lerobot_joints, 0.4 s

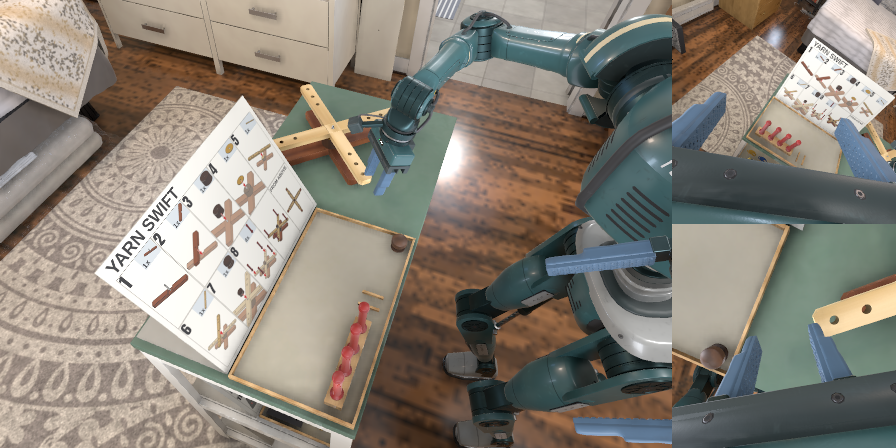R joints 64 51 -72 114 -115 84 40, 454 -193 102, 23 7 -97, 34 -94 1, 48. L joints 40 90 21 141 -86 87 62, 335 298 463, 86 -9 -50, 1 -98 20, 110. Torso joints 446. Base. Camera 523 433 777, 1 -60 -80, -100 -5 2
{"right_j1.pos": 64.2, "right_j2.pos": 51.2, "right_j3.pos": -71.6, "right_j4.pos": 114.4, "right_j5.pos": -114.5, "right_j6.pos": 84.2, "right_j7.pos": 40.4, "right_grip.pos": 44, "left_j1.pos": 40.3, "left_j2.pos": 89.6, "left_j3.pos": 21.3, "left_j4.pos": 141.5, "left_j5.pos": -85.7, "left_j6.pos": 87.2, "left_j7.pos": 62.0, "left_grip.pos": 100, "t1.pos": 445.8, "forward.pos": 0.0, "left.pos": 0.0, "turn_left.pos": 0.0}

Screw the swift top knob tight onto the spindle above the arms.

{"right_j1.pos": 66.6, "right_j2.pos": 43.6, "right_j3.pos": -75.3, "right_j4.pos": 112.8, "right_j5.pos": -108.6, "right_j6.pos": 88.1, "right_j7.pos": 21.2, "right_grip.pos": 44, "left_j1.pos": 40.3, "left_j2.pos": 89.7, "left_j3.pos": 21.3, "left_j4.pos": 141.4, "left_j5.pos": -85.6, "left_j6.pos": 87.1, "left_j7.pos": 61.9, "left_grip.pos": 100, "t1.pos": 445.3, "forward.pos": 0.0, "left.pos": 0.0, "turn_left.pos": 0.0}
